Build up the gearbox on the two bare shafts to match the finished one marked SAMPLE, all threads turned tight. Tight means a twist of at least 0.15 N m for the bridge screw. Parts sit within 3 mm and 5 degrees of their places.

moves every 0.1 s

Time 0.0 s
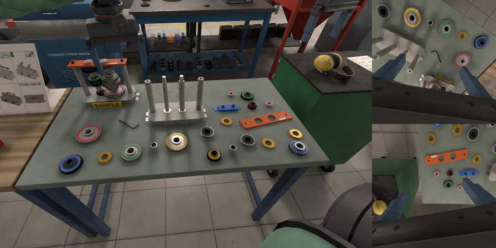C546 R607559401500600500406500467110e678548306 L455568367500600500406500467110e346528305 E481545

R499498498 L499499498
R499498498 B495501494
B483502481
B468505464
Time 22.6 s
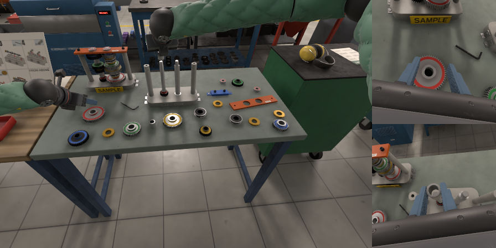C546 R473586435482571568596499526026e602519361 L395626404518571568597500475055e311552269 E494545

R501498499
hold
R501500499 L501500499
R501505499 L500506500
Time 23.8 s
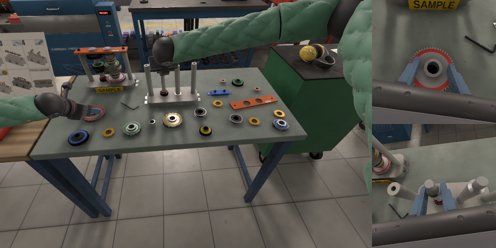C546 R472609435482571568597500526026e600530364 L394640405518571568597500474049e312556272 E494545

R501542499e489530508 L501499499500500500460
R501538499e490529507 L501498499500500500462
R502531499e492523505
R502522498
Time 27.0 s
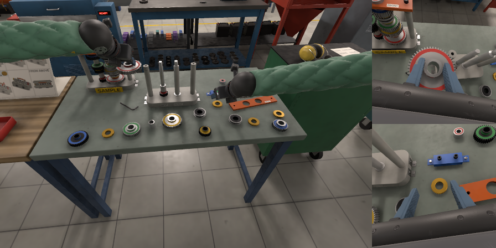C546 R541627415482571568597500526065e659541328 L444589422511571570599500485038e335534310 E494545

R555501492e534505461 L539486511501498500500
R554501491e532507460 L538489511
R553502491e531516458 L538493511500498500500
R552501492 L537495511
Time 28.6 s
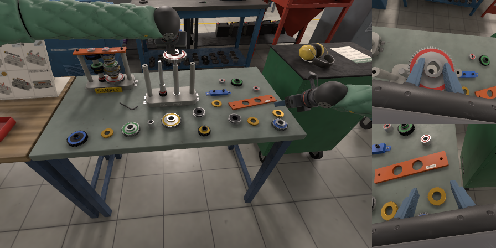C546 R607630406482571568597500526065e689553271 L488585437506571570600500492038e372529341 E494545

hold
L499496498
hold
L497496498
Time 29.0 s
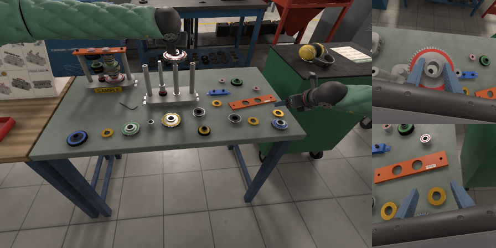C546 R607630406482571568597500526065e689553271 L488585437506571570600500492038e372529341 E494545

R497497498 L496496497
hold
R498498499 L498496498
hold
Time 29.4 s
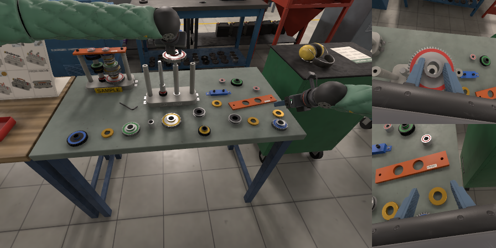C546 R607630406482571568597500526065e689553271 L487585437506571570600500492038e371529341 E494545

hold
R499506499 L500503498
R499514499 L500509498
R499519499 L500513498
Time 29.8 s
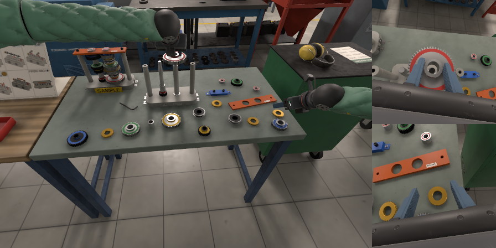C546 R606633406481571568597500526065e689554272 L487588437505571570600500492038e371531341 E494545

R499521500 L499514498
R498520499 L499515498e505512505
R498516498 L499517498e505513505
R499509498e497505510 L500524498e506516506
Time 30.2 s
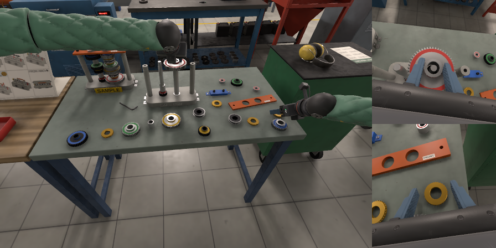C546 R606642406482571568597500526065e688555276 L488595436506571570600500492038e372535342 E494545

R500505499501500500460e498506508 L498535498e507522507
R500502499500500500460e498503507 L498538498e508524507
R499500499500500500460 L498539498e507525506
R499500500500500500460 L498539499500500500500e507528506
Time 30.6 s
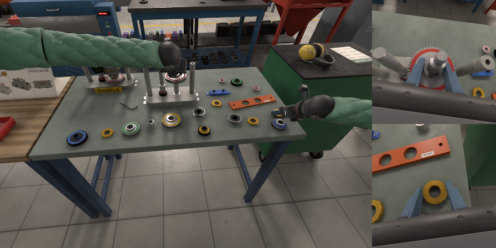C546 R606643406482571568597500526047e688556275 L487612437506571571600500492038e373544344 E494545

R498500500500500500490 L498540498e508528506
R498500500500500500490 L498533498e508521505
R499500499500499500490 L498527498
R500500498 L498518498
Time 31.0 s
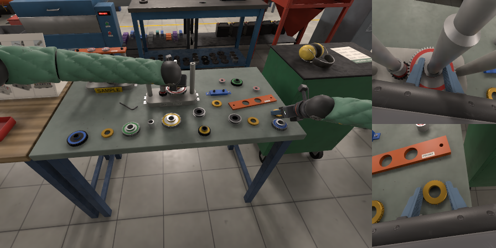C546 R606643406481570569596500526047e688556276 L488628437506571570600500491038e374553345 E494545

L498510498
L498502498
hold
hold
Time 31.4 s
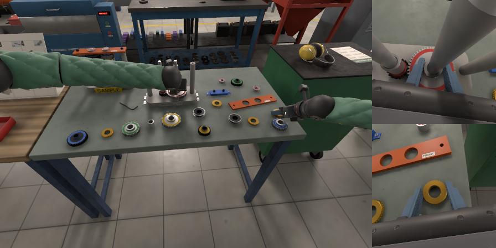C546 R606644406481570568596500527047e688556275 L488632436506571570600500491038e374556345 E494545

R499490499 L498499499500500500511
R496480500
R483471503
R470468506 L498498497
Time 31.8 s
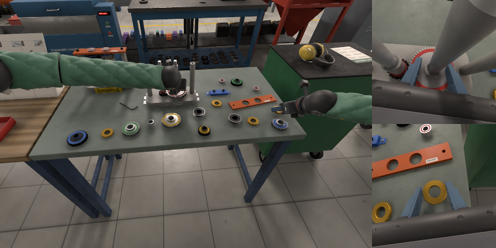C546 R603637407481571568596500527047e688555276 L487632437506571570600500491049e374556345 E494545

R460470509 L498495490
R455474510e485490541 L497491481e496496499
R453476510e482488544 L492488474e490493494
R453475510e480489544 L485485471500502500500e481492490
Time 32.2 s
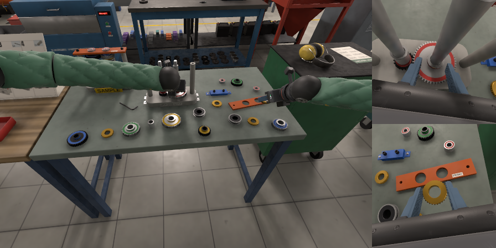C546 R585626411481571568596500527047e683551289 L486629430506571570600500491049e371553343 E494545

R452476511e478491545 L471485472500504500500e468494481
R452475511e477490544 L459487475500506500500e459492473
R453476511e475489544 L453489477500507500500e457493467
R453476511e472488544 L453488478500507500500e459493466
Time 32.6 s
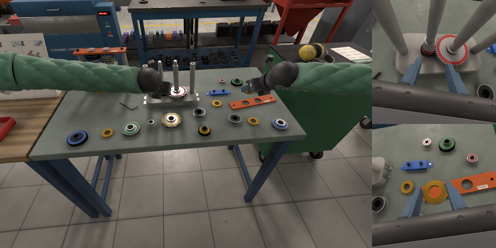C546 R565617417481571568596500527047e674546306 L471624419512571570599500484049e353549331 E494545

R454477510e471489542 L460490481500506500500e465494469
R453476510e469488542 L467492485500505500500e472494473
R454477510e468489540 L477494489499504500500
R454477511e466487539 L485495492
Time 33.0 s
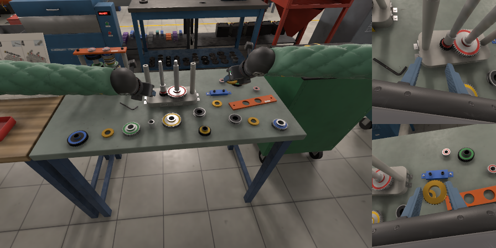C546 R546607422481571568596500527047e663541322 L457621413517571569597500476049e340546318 E494545

R455477511e463486538 L492497496500501500500
R454476510e461488537 L497498498
R453476510e461489535
R454477510e460489533
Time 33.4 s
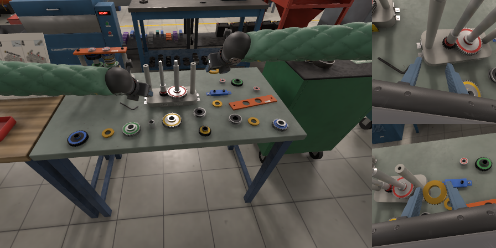C546 R526598427481571568596500527047e649535336 L455621412518571568597500475049e338545316 E494545

R452479510e457490533
R451481511e455491532
R453485510e456494529
R453487510e454496528
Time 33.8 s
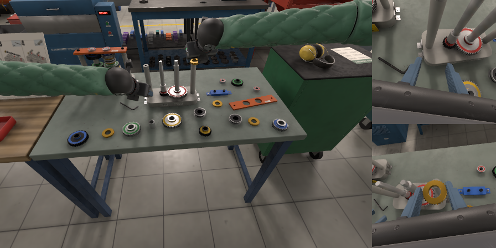C546 R506591432481571568596500527047e632530348 L455621411518571568597500475049e339545316 E494545

R458491509e456498525
R465495508e463500520
R475497505
R484497502
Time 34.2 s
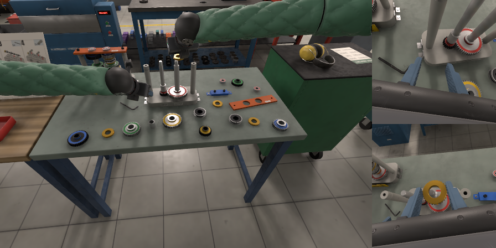C546 R490589436481571568596500527047e618528356 L455621411518571568597500475049e339545316 E494545

R494497501
R499498499
L501499499
hold
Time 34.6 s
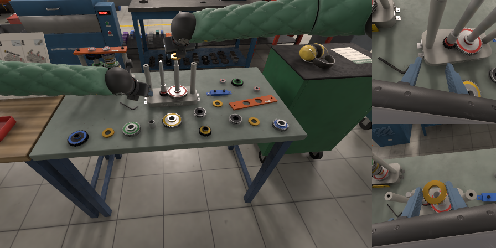C546 R488589436481571568596500527047e616528357 L455621411518571568597500475049e339545316 E494545

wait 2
R502499499 L502499499
R503499499 L503499499
R503499499
R502498499
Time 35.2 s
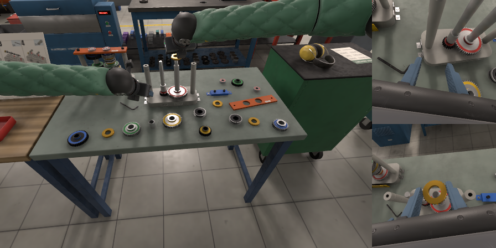C546 R489589436481571568596500527047e617528357 L456621411518571568597500475049e339546316 E494545

hold
hold
R500505499
R500512498
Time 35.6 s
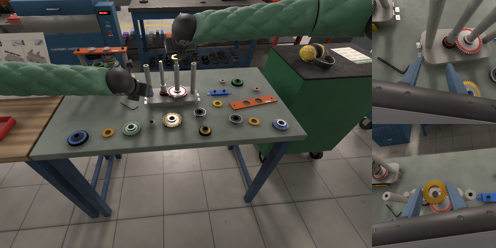C546 R489591436481571568596500527047e617529357 L456621411518571568597500475049e339546316 E494545

R501516498 L501499500
R501517498e493510505
R501519499
R501521499
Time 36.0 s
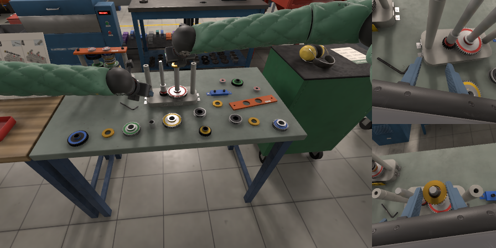C546 R489599436481571568596500527047e616532358 L456621412518571568597500475049e339546316 E494545

R502530499
R501538499e492526507
R502543499e491527507
R501543499e490528507
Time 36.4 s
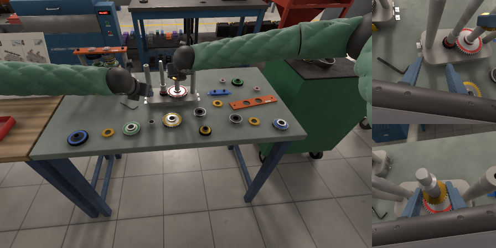C546 R489616436481571568596500527047e615541359 L456621412518571568597500475049e339546316 E494545

R501538499e491527506
R502532499e491522505
R502522499
R501513499
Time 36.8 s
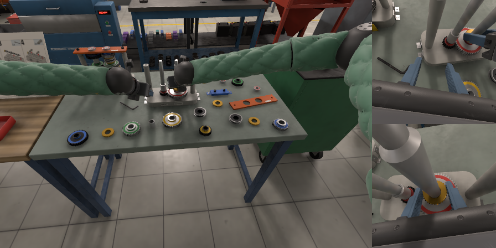C546 R489629436481571568596500527047e614549361 L456620412518571568597500475049e339546316 E494545

R501505499
hold
hold
R501500499500501500511
hold
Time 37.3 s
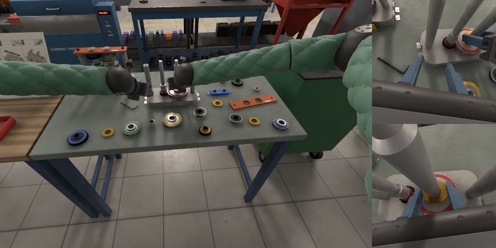C546 R489630436481570569597500526048e613550361 L456620412518571568597500475049e339546316 E494545

hold
hold
hold
hold
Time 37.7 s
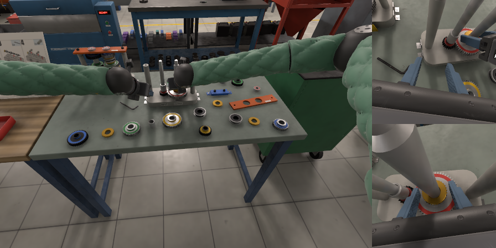C546 R489630436482571569597500526058e613550361 L456620412518571568597500475049e339545316 E494545

R502496494
R505492486
R509489479 L504499498500500500524
R515489475500499500500e515495493 L509499498
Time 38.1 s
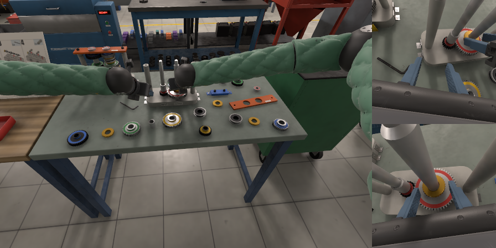C546 R490628431482570569597500526058e616550359 L456620411518571568597500475049e339546316 E494545

R525492473e525495488 L515500498
R536496476500498500500e535498482 L521501498
R545501479500497500507e540502477 L527503497
R547501481500497500500e541502474 L531503497
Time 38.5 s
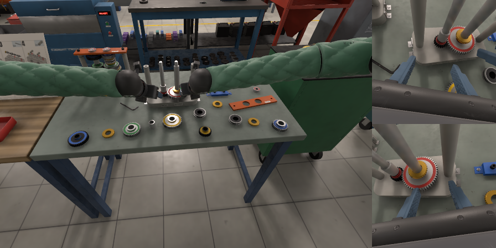C546 R504627421479570568596500529062e631548351 L464623411518571568597500475073e345547322 E494545

R549501481500497500500e541502471 L533503497
R548501481499497500500e542504468 L533503496
R547501481499497500500e539504467 L532502496
R547502480500497500500e538501465 L532504496
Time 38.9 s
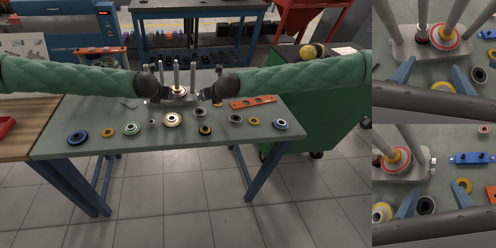C546 R522627414477571567595500533065e651548336 L476623410518571568597500475073e354549331 E494545

R547501481500497500500 L532503496
R547502480500497500500 L533505495
R546501481500497500500e533503459 L532503496e528508519
R546500481e531501458 L531503497e529506518
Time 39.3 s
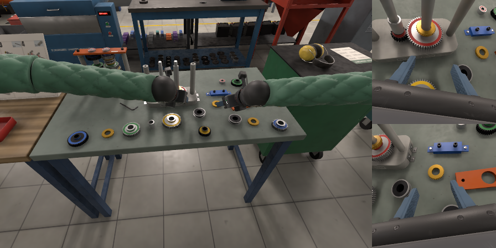C546 R545629405473570566593500537065e668549317 L492626409518571568597500475073e365552339 E494545

R546500481500498500500e530502455 L531503497e530506519
R545501481500497500500e527502455 L531503496
R542501482500497500500e524503456 L529502496
R535501484500498499500 L525502497
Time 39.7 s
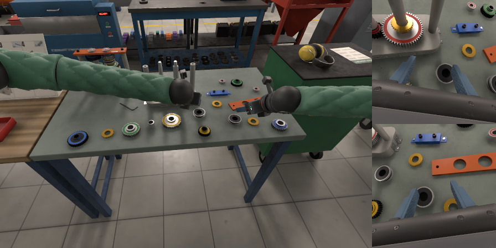C546 R565630397471570565591500541065e680550295 L505628408518571568597500475073e376554346 E494545

R527500488500498499500 L521503497
R519499492 L517501498
R510500495 L512501498
L508500499
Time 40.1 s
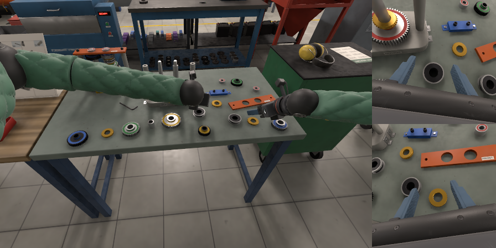C546 R573630394470570564590500543065e685552285 L513629407518571568597500475073e383556350 E494545

R500498499 L505499499
hold
hold
L499498498
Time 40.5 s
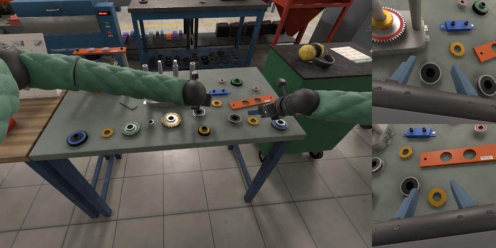C546 R574630394470570564591500543065e685552284 L515629407518571568597500475073e384556350 E494545

hold
hold
hold
R498499499 L498499499
hold
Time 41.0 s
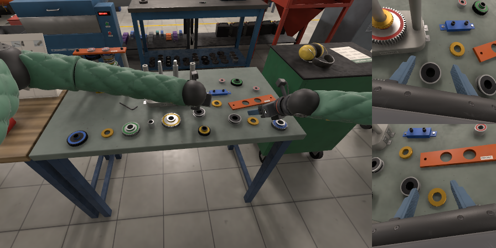C546 R574630394470570564591500542065e685552284 L514629407518571568597500475073e384556350 E494545

R498498499 L498498499
hold
hold
L500506498e505505502
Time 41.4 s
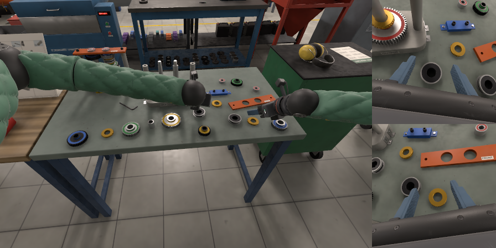C546 R573630394470570564591500542065e685552285 L514629407518571568597500475073e384556350 E494545

L500514498e508508503
L500520498
L500521499
L500517500
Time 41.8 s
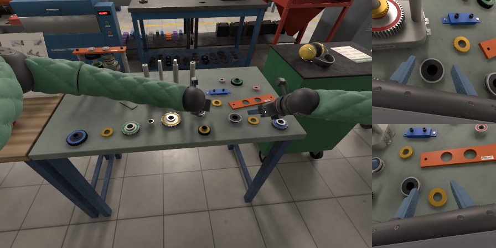C546 R573629394470570564591500542065e685552285 L515636407518571568597500475073e385560350 E494545

L499516499
L499510499
L499506498
Le506500502
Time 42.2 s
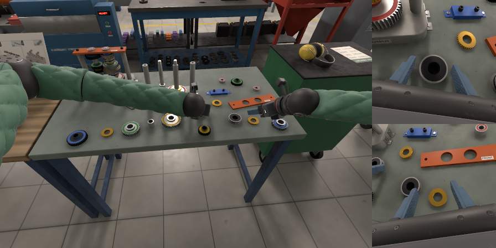C546 R573629394470570564591500542065e685552285 L515642407518571568597500475073e386564350 E494545

hold
hold
L499500499500500500460
L499498499500500500460
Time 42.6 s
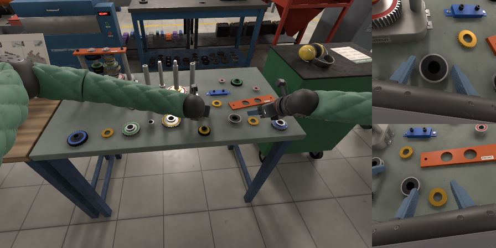C546 R573630394470570564591500542065e685552285 L515643407518571568597500475073e386564350 E494545

L499498499500500500460
L499498499500500500460
L500498499500500500490
L500498499501500500490
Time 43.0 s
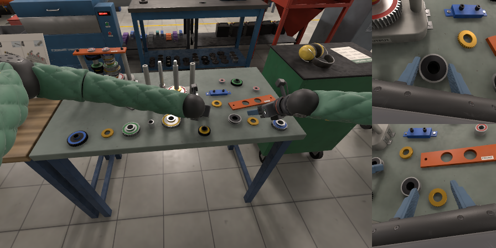C546 R573630394470570564591500542065e685552285 L515643407518571568597500475055e386564350 E494545

L499498499501500500490
hold
hold
hold
hold
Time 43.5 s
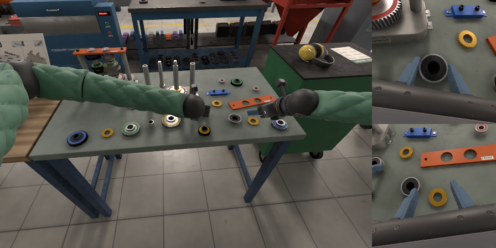C546 R573630394470570564591500542065e685552285 L515643407518571569597500475055e386564350 E494545

L499488499
L498476500
L493463503500499500500e494479499
L487453508500498500500e493472498
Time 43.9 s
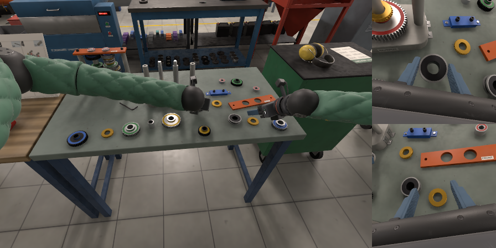C546 R573630394470570564591500542065e685552285 L513632408517571569597500476055e384559350 E494545

L481448511500497500500e488468495
L479448512500496500500e488472494
L478448514500496500500e488473493
L479450514500497500500e490473493
